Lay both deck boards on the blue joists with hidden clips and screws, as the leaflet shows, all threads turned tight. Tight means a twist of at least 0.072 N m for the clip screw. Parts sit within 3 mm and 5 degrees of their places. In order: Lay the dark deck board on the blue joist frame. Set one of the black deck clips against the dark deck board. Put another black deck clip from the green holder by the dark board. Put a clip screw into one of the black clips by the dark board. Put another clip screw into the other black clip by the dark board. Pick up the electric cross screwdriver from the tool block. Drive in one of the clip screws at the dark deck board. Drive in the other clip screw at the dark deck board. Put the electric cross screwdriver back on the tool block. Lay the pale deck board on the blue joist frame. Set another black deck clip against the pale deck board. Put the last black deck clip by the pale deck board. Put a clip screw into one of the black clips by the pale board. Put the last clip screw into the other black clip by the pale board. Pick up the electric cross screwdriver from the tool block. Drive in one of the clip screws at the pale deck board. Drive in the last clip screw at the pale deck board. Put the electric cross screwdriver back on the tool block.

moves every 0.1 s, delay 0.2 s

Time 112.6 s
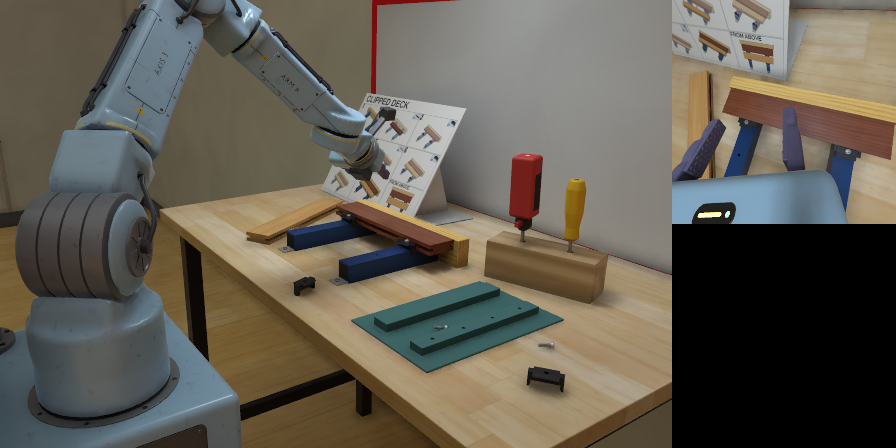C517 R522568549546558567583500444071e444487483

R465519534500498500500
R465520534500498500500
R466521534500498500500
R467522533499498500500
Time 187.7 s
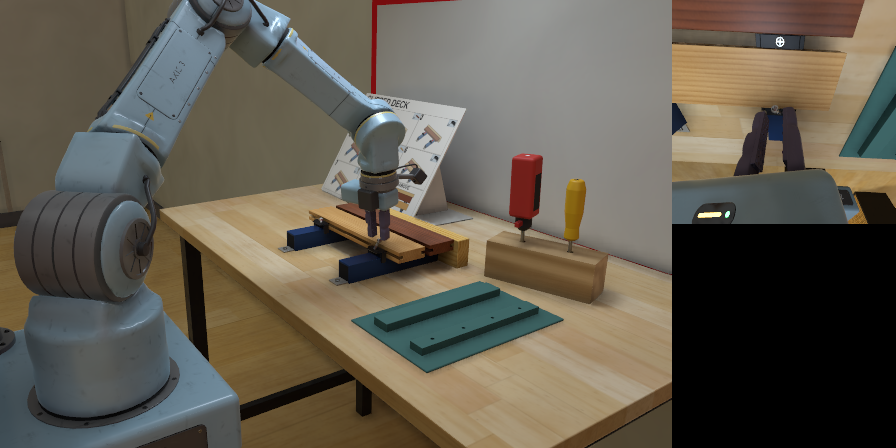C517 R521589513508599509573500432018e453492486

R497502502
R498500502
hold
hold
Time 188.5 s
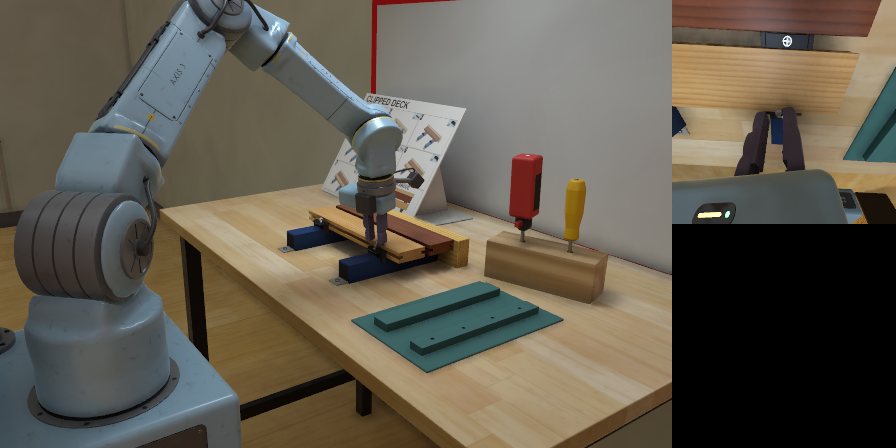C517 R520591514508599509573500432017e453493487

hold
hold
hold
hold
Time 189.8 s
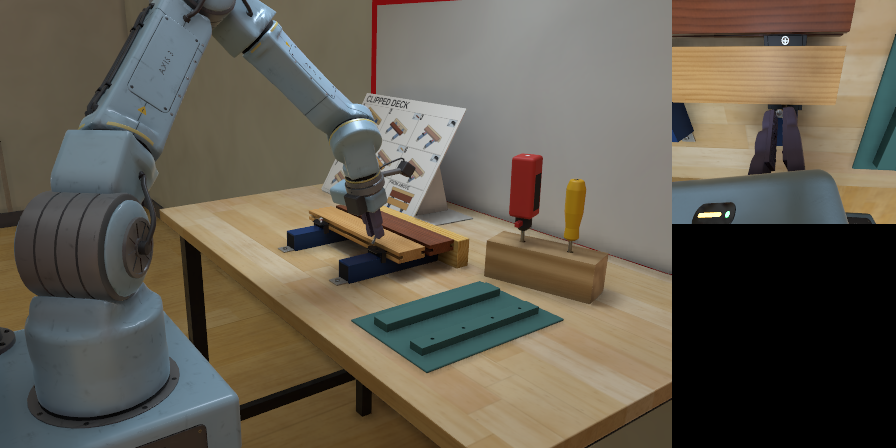C517 R519588513523595520570498428007e448485481

R498500499504501496500
R499499500504501495500
R499499500504502495500e510492488
R498501498503502497500e502496495
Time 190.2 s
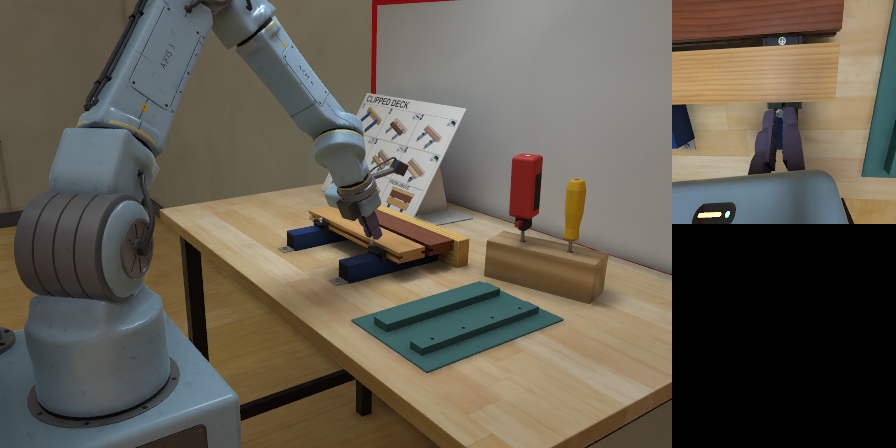C517 R518588513534590527566497425007e450481477

R497501497503501497500e488503507
R498500499503501496500
R498500500504502495500e474511517
R499500499504502495500
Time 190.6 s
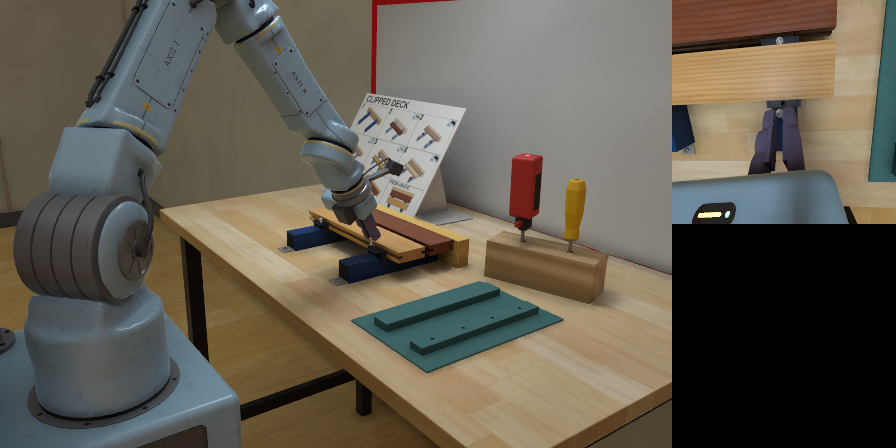C517 R517588512540586531564498423007e451480475

R499499499504502495500
R499499499505502494500e469519521
R497500498507503491500e455533530
R495500497510505488500
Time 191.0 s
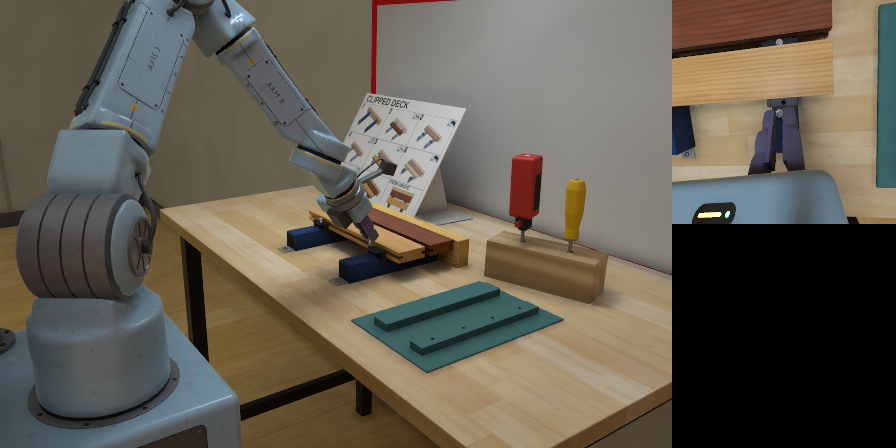C517 R516588511547581534562498421007e440484482

R495498497511505486500
R497498497510505487500
R497499498507503491500
R498500498505502494500
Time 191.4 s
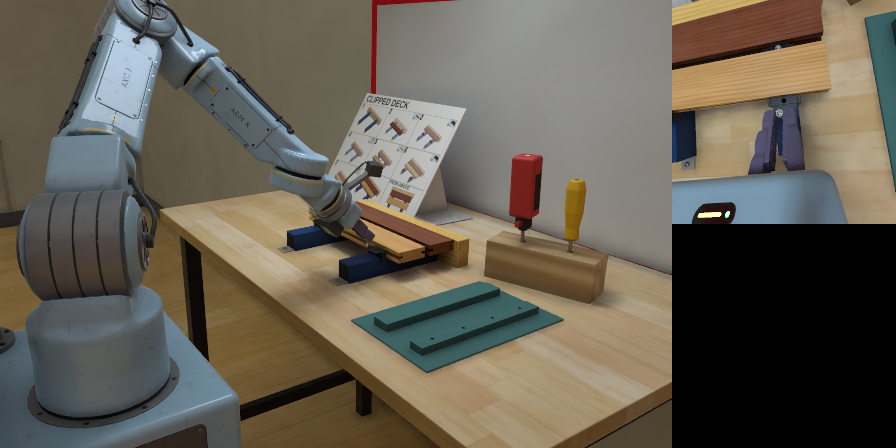C517 R515587510561568541556499417007e422499493

hold
hold
hold
R505501503
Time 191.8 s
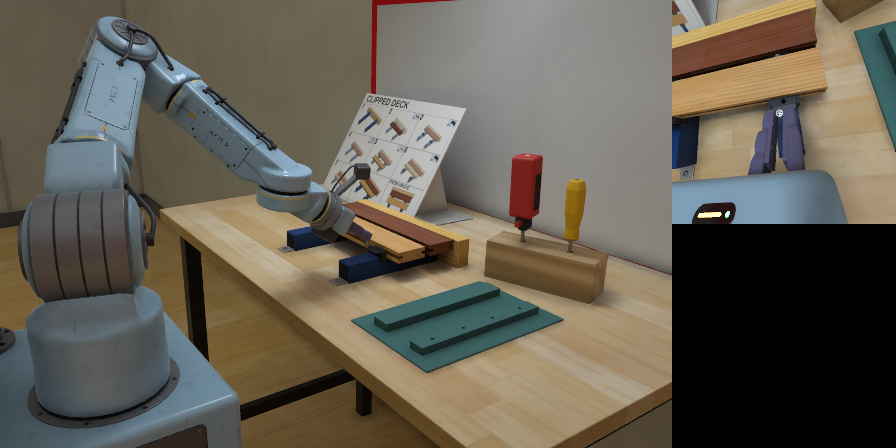C517 R514587509569558544553500415007e414508497

R510502506
R512504507
R510504507
R506504504
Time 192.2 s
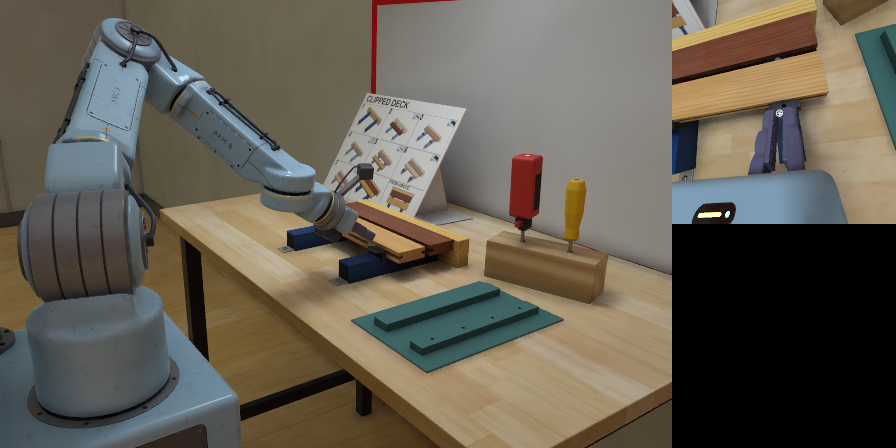C517 R516587511569558543553500415007e416508498

R502503501
R500502500
hold
hold
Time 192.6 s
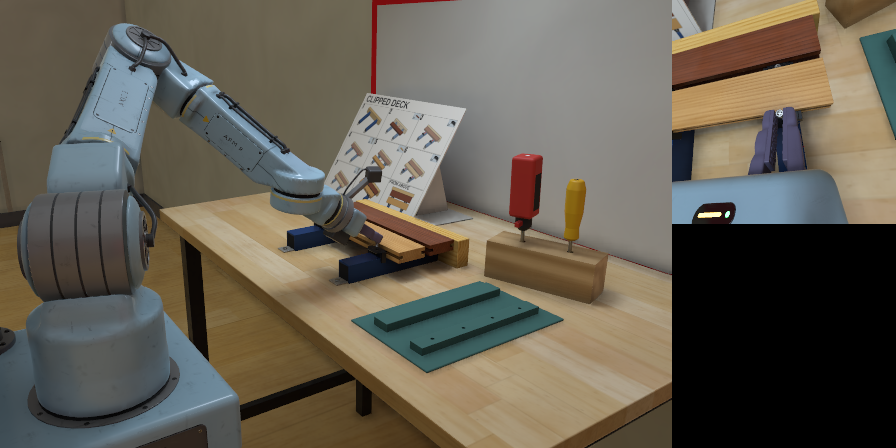C517 R519589513569558543553500415007e419510499

hold
R500501500
R500503500
R500504500
R500504500
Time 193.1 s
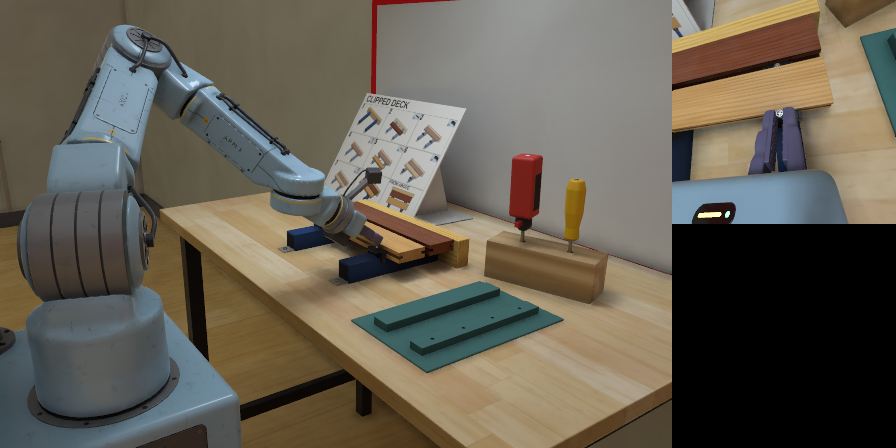C517 R519589513569558543553500415007e419510499

R500503500
R500503500
hold
hold
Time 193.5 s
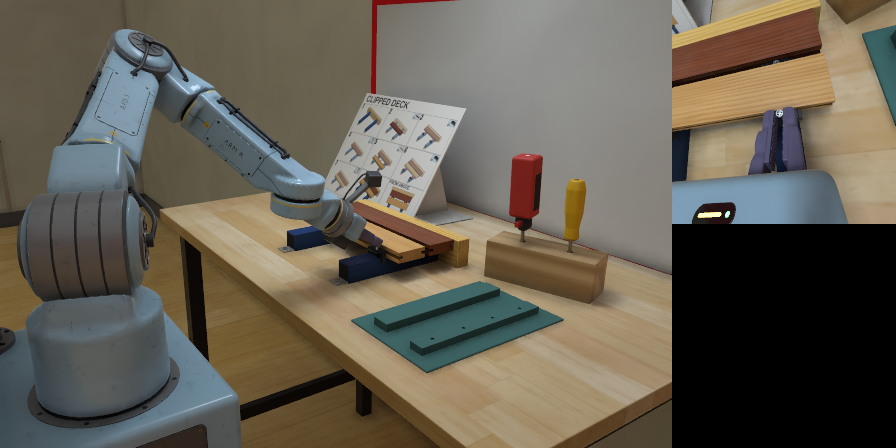C517 R519591513569558543553500415007e419512500

hold
R500501500
R500502500500500500510
hold
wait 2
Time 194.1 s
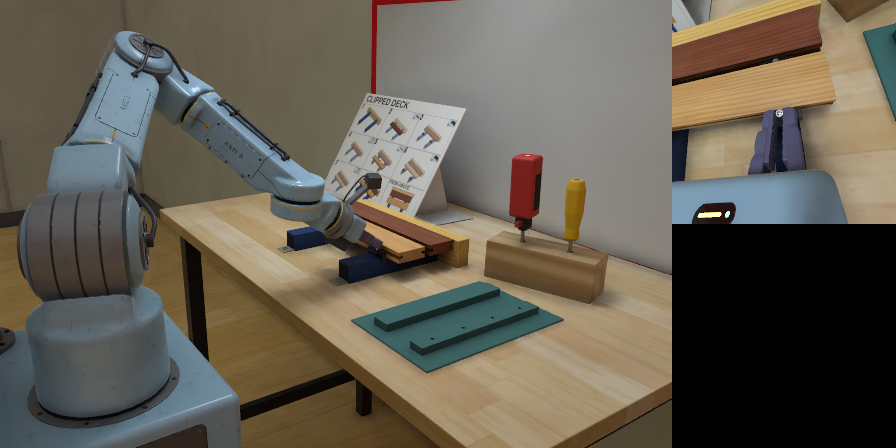C517 R519592513569558543553500415010e419513500

hold
R500498498
R500496496
R495490492
R491485491
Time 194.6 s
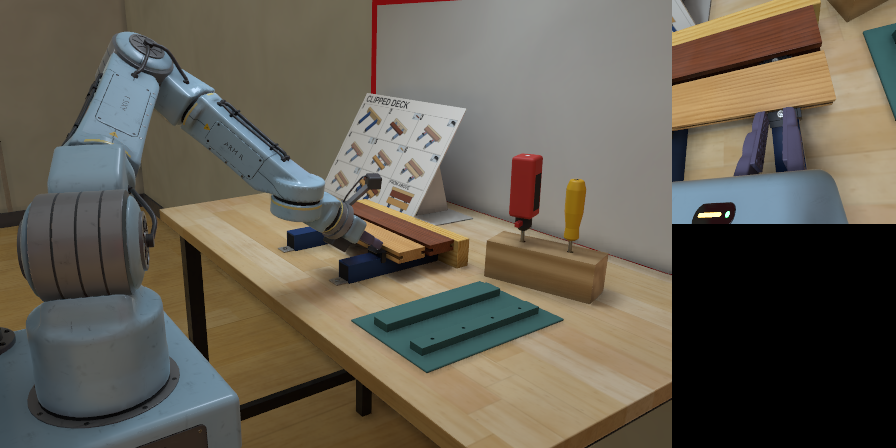C517 R519592512569558543553500415018e419513500

R490486492
R493492494
R496496496
hold
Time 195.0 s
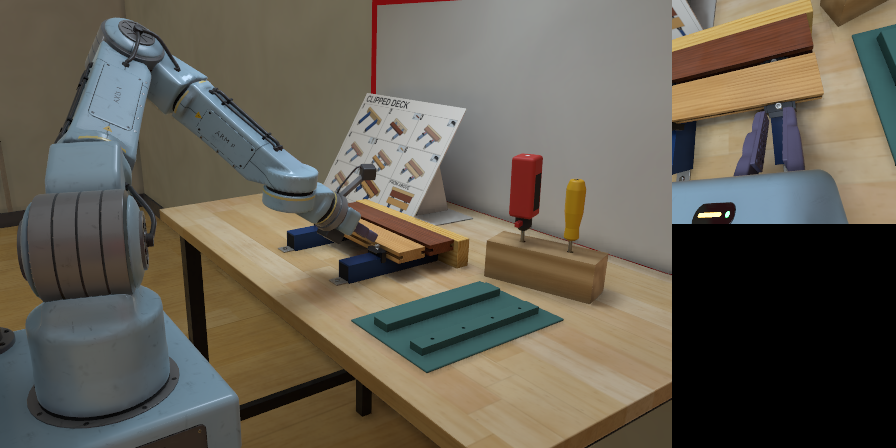C517 R516586509569558544553500415018e416507497

hold
hold
R506497499500499500540
R514494497500498500540
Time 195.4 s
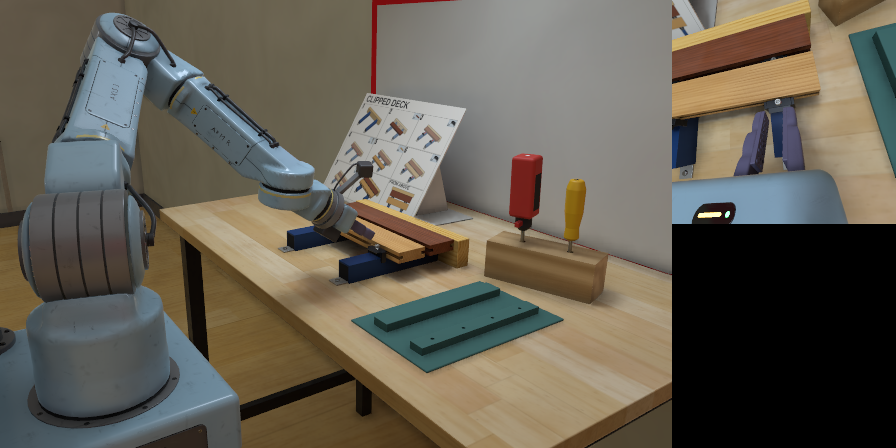C517 R515585508569558543553500415018e416506496

R527489494500497499540
R537484492500495499539
R545481490500494500500
R548479489500493500500
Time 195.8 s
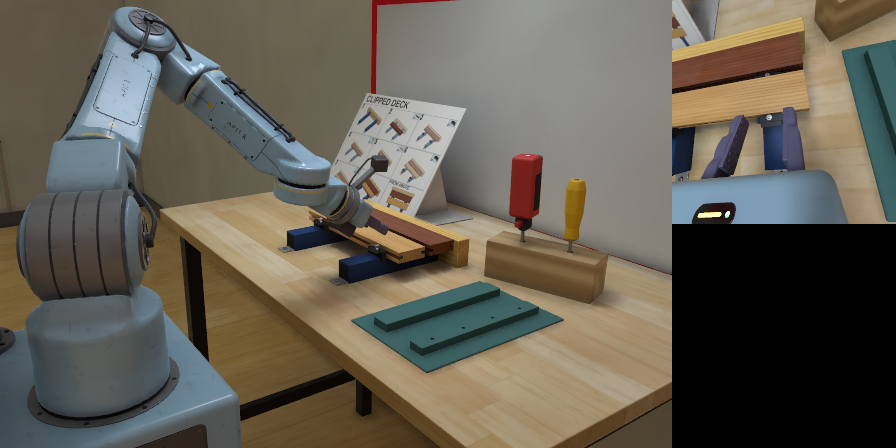C517 R523582506568557546556499417049e422504496

R549479489500493499500
R549478489500493499500
R548479489500493500500
R548479489500493500500e545495483
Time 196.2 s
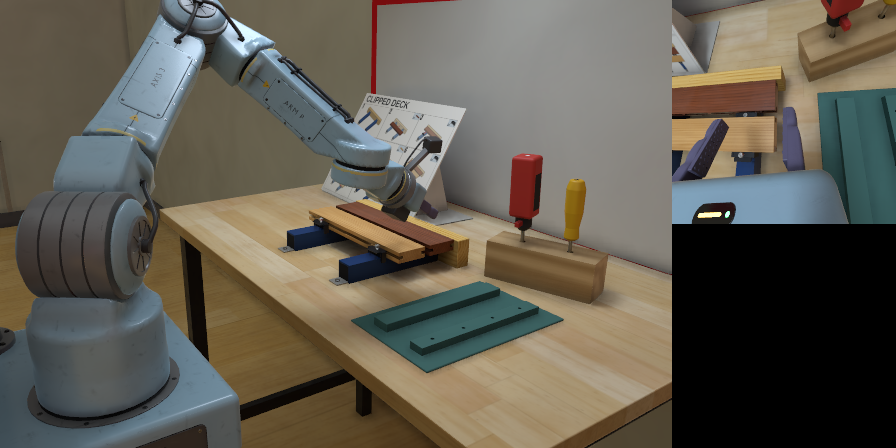C517 R544573501563557552564499424068e444497491

R549479489500493499500e543499483
R547479489500493499500e542500482
R545480489500493499500
R540483491500494500500
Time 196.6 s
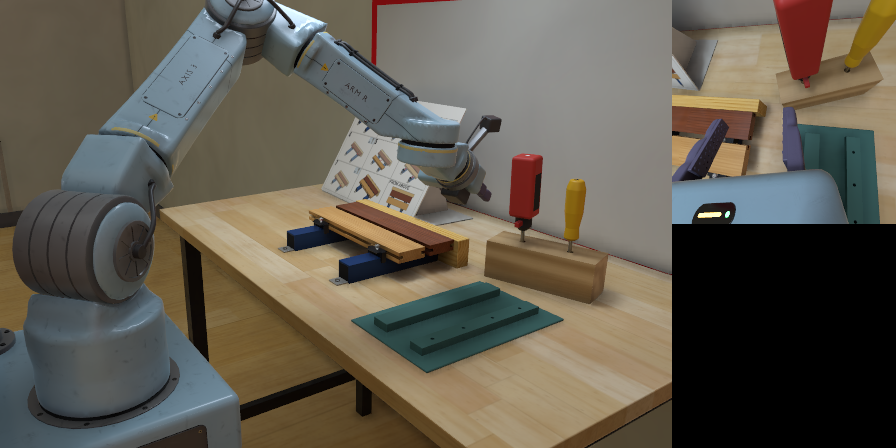C517 R565564497558557559572498431068e464495484

R529487493500496500500
R518492495500498499500
R507497499
R502499500
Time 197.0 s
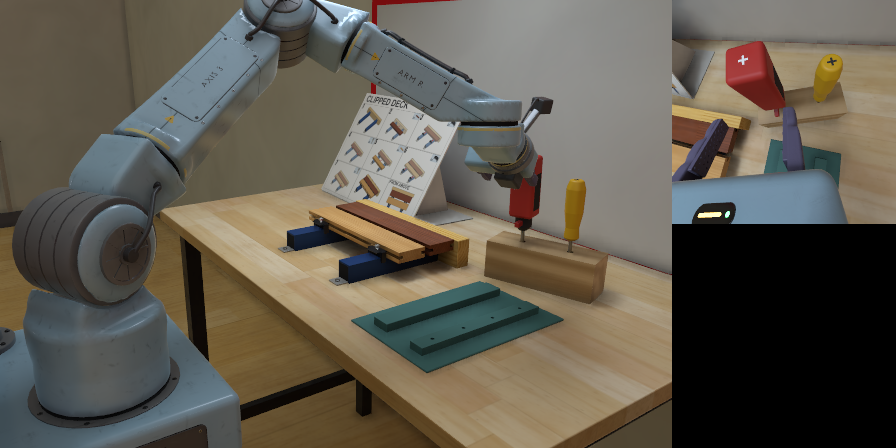C517 R581557493553557563577498437068e479495476

hold
hold
R503503504
R506506508
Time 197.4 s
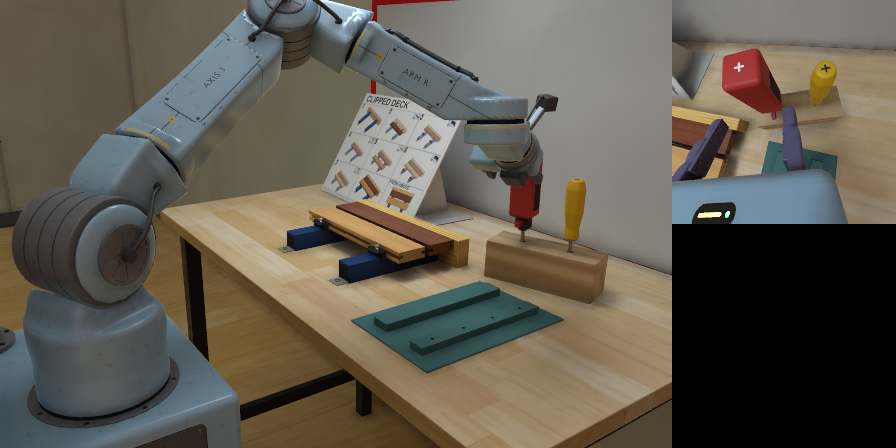C517 R582557492553556563578497437068e481496476

R510511514
R513512517
R514512517
R512510515
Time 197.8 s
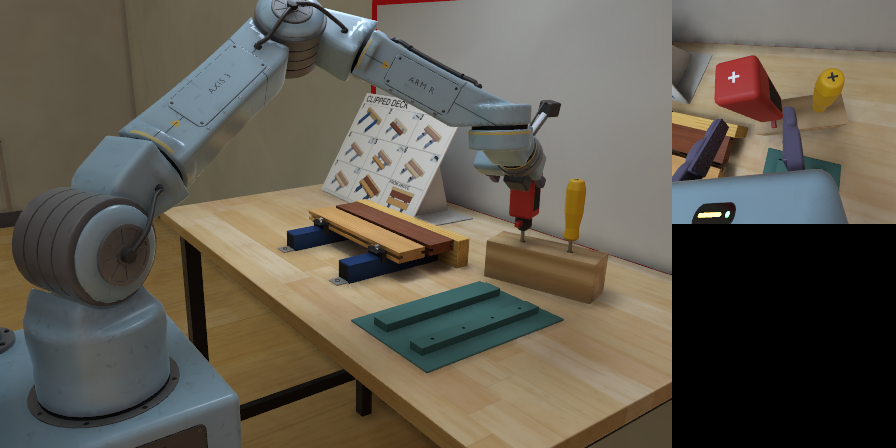C517 R585560497553556563578497437068e482499477

R509508513501500500500
R508506511
R504504508
R499502507
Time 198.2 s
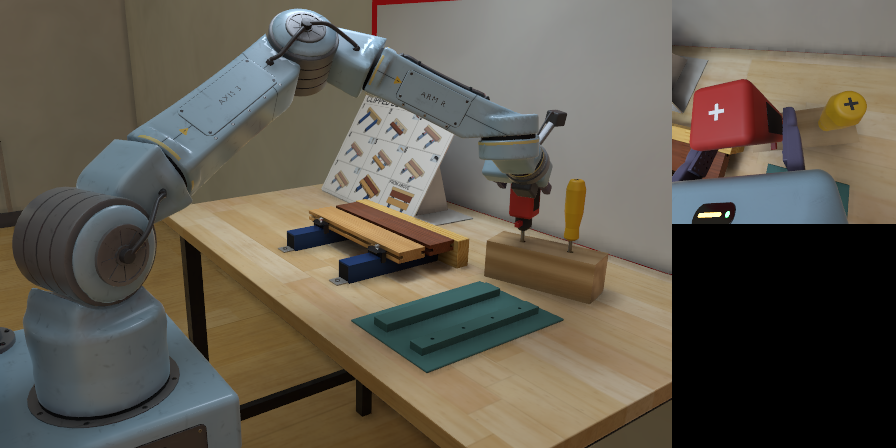C517 R590564503553556563577498437068e486506479

R496501506
R496501504
R497500502
hold
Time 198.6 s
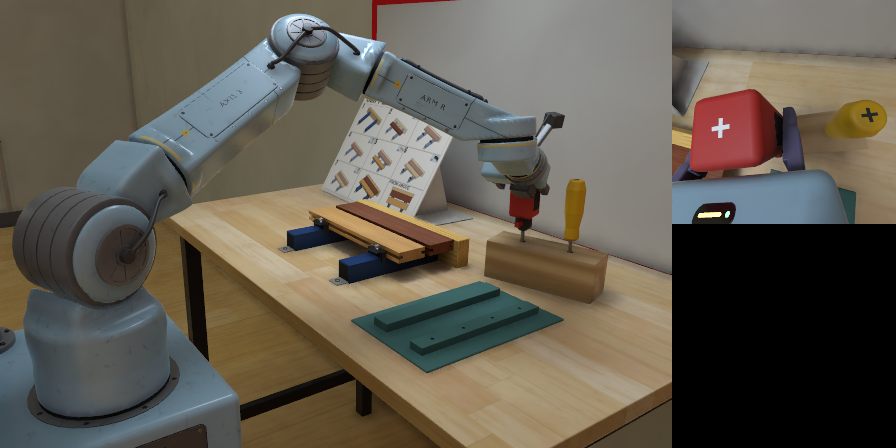C517 R590565506553556563577498437068e486507480

hold
R500500501500500500460
R500500501500500500460
R500500500500500500460
R500500500500500500460
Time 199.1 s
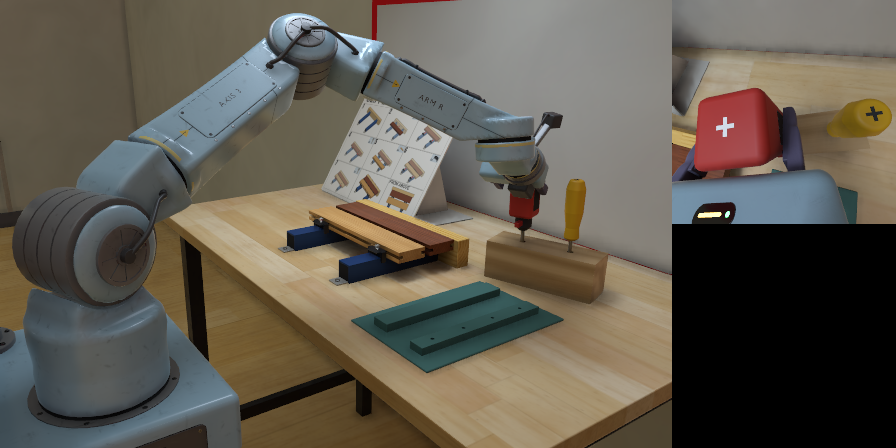C517 R589565507554556563577498437066e486507480

R499500500500500500460
R499500500500500500490
R500500500500500500490
R500500500500500500490
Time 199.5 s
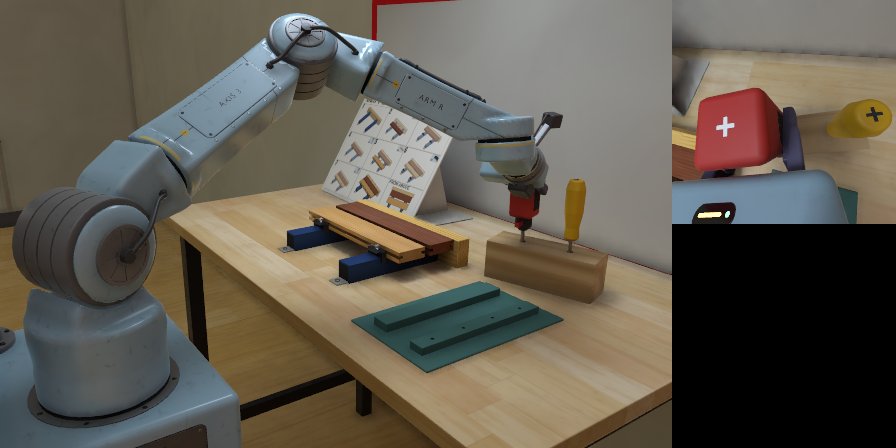C517 R589565507554556563577498437041e486507480

hold
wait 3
R500494500e497499501
R499487501e496496500
R499475501e494489497
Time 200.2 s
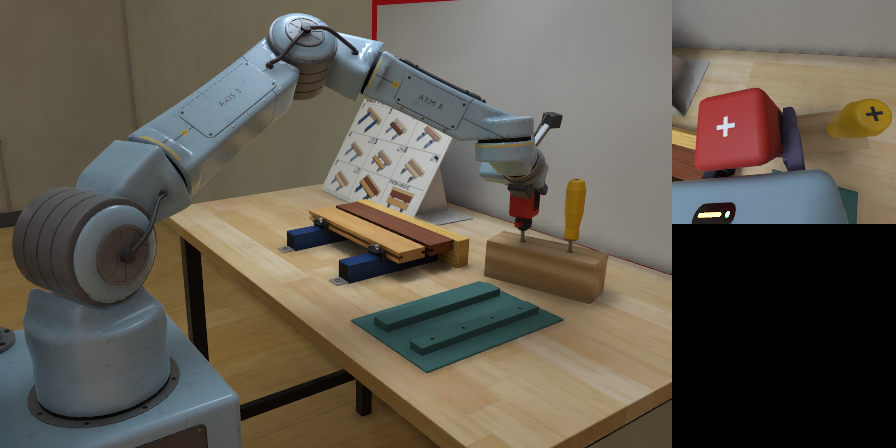C517 R589565507554556563577498437041e486507480

R499468500
R499465500
R499466500
R500474500
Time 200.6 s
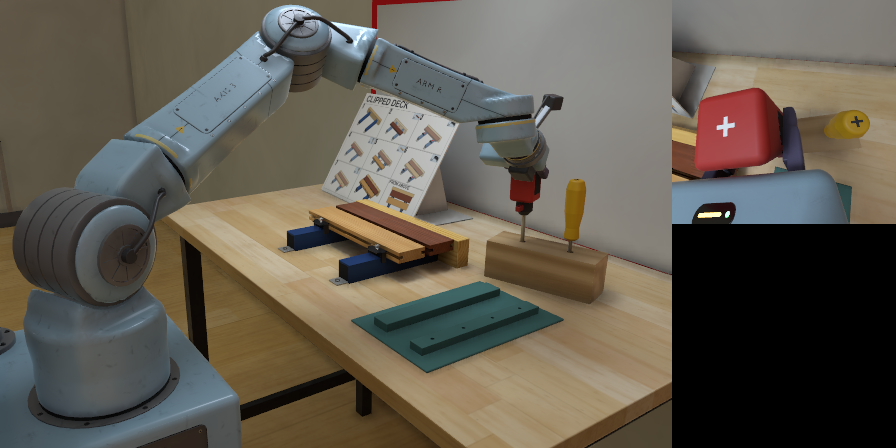C517 R589556507554556563577497437041e484503479

R500482500
R500491500
hold
hold
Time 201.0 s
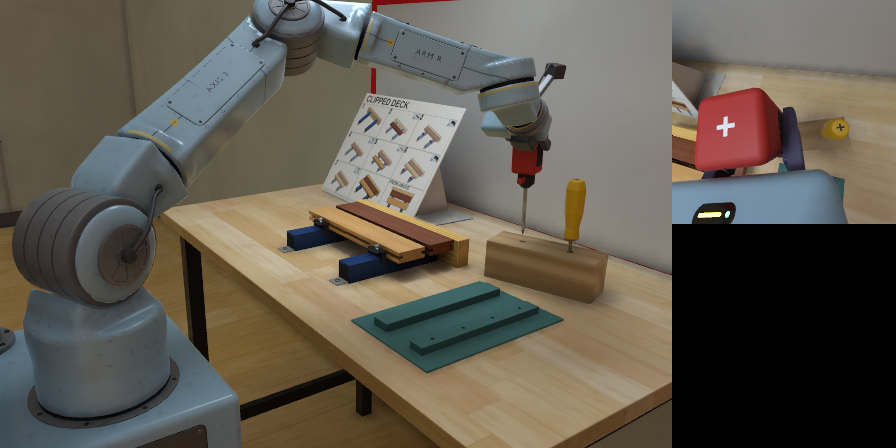C517 R589545507554556563577498437041e482498477

hold
R493500503
R486500507500499501500
R473499515
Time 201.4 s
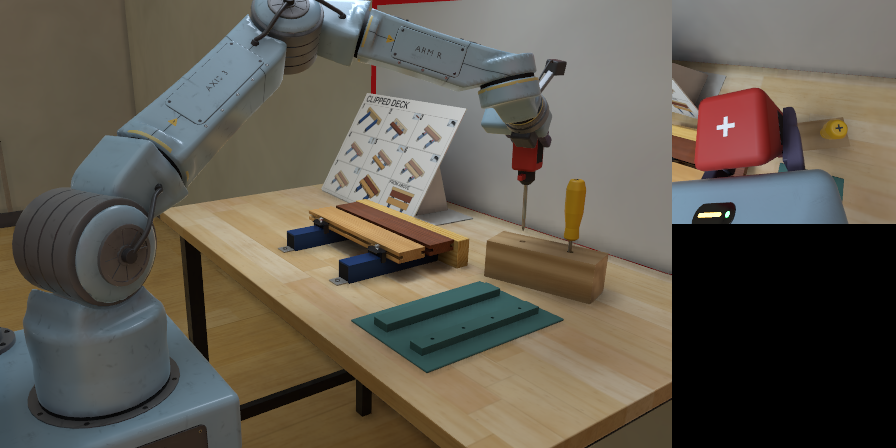C517 R589544507554556563577498437041e482498476

R463500520500498500500e468491512
R455501525500498500500e462491514
R452501526500498501500e460489511
R452501526500498501500e460490509
